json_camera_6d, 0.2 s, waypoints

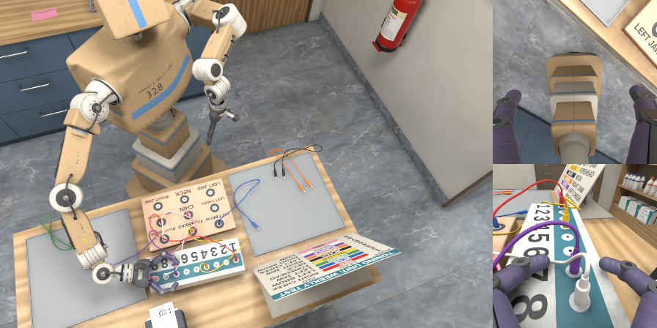R -234 374 1187, 95 10 30, 7 86 -51, 55, tips 0 -36 135, 0 35 135. L -104 -139 1350, -4 48 88, -50 75 -43, 126, tips 0 75 146, 0 -74 147. Base. Camera 1310, 3 -48 -88
{"right": {"position": [-0.234, 0.374, 1.187], "rotation": [0.305, -0.503, -0.809, 0.067, 0.858, -0.509], "gripper": 0.055, "thumb": [0.000, -0.036, 0.135], "index": [0.000, 0.035, 0.135]}, "left": {"position": [-0.104, -0.139, 1.350], "rotation": [0.865, 0.454, -0.212, -0.500, 0.753, -0.429], "gripper": 0.126, "thumb": [0.000, 0.075, 0.146], "index": [0.000, -0.074, 0.147]}, "base": [0.000, 0.000, 0.000]}

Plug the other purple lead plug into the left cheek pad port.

{"right": {"position": [-0.238, 0.370, 1.179], "rotation": [0.305, -0.503, -0.809, 0.066, 0.858, -0.509], "gripper": 0.055, "thumb": [0.000, -0.036, 0.135], "index": [0.000, 0.036, 0.136]}, "left": {"position": [-0.104, -0.139, 1.350], "rotation": [0.865, 0.454, -0.212, -0.500, 0.753, -0.428], "gripper": 0.126, "thumb": [0.000, 0.075, 0.146], "index": [0.000, -0.074, 0.147]}, "base": [0.000, 0.000, 0.000]}
